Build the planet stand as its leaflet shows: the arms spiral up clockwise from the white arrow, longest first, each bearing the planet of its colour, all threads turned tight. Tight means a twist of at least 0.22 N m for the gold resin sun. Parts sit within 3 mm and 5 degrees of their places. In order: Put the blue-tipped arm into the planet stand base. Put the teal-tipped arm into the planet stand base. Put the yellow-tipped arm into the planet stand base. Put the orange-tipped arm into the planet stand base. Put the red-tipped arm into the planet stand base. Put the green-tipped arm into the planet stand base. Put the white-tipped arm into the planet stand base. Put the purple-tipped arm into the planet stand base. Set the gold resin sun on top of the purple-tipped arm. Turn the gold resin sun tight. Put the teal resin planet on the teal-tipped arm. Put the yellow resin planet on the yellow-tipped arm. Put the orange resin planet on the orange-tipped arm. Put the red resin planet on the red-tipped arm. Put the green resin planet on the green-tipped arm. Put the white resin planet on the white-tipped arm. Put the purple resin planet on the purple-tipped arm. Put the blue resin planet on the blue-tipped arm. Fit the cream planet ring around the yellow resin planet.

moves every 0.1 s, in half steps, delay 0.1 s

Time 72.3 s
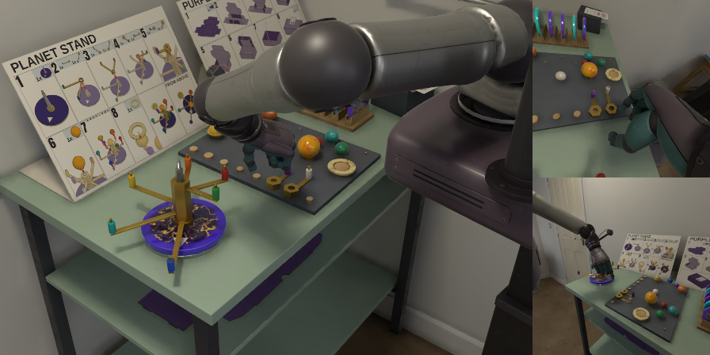C534 R501661506491595530596500529025t515519624i516575625m506544574r490540566l478539559e517567411

R560554533496566500500
R548542526496552500500
R533526517496534500500
R520514508498518501500
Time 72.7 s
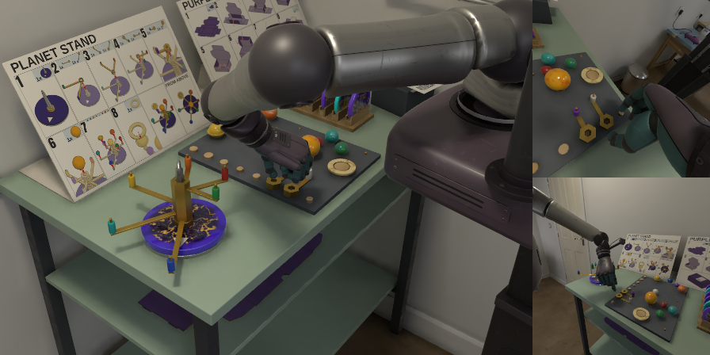C534 R511670511502595530600500493025t515519624i516575625m506544574r490540566l478539559e508573424

hold
hold
hold
hold
R502520508
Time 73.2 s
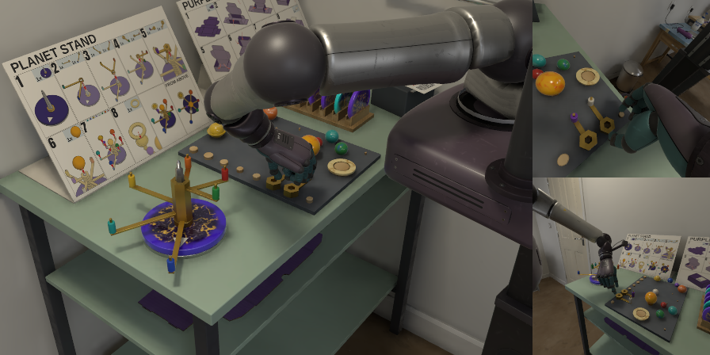C534 R512671512503596529599500488025t515519624i516575625m506544574r490540566l478539559e506574428

R501540515500502500500
R502554519e487546524
R502552519
R503538512
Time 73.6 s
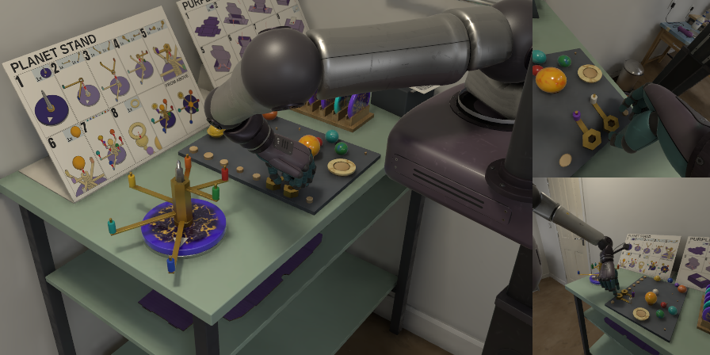C534 R512676513504596529599500487025t515519624i516575625m506544574r490540566l478539559e505578430

hold
hold
hold
hold
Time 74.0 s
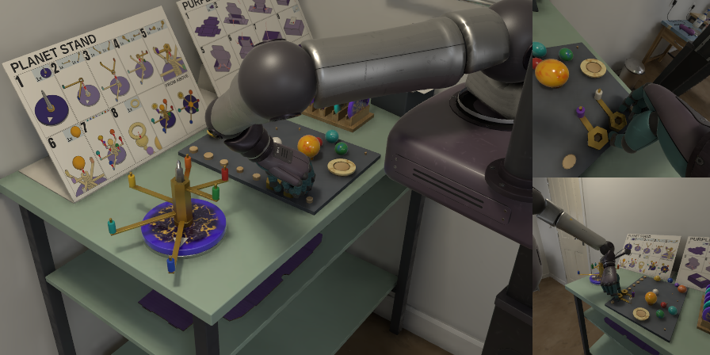C534 R512681515504596529599500487025t515519624i516575625m506544574r490540566l478539559e504582432

Rt500505500i500494500
R503498501t500511500i500488500
Rt500511500i500488500
Rt500509500i500494500
Rt501505499i501493498
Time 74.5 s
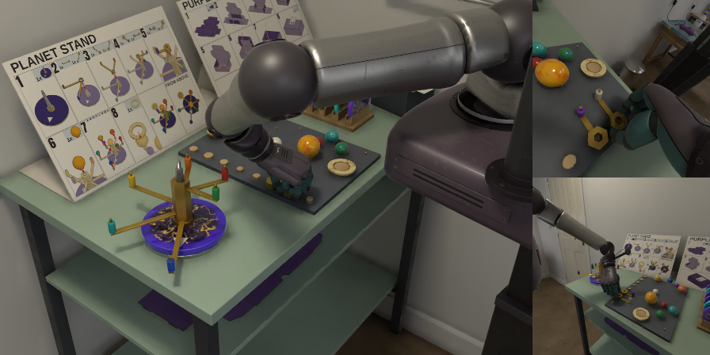C534 R512681515504596529599500487015t515526624i515567626m506544574r490540566l478539559e504582432

Rt502518494i503480493m500500497r500501498l501500498
Rt503530488i505468486r500500497
Rt503533486i505467485m500500497r500500497l501500497
Rt504534486i506466484m500500497r500500497
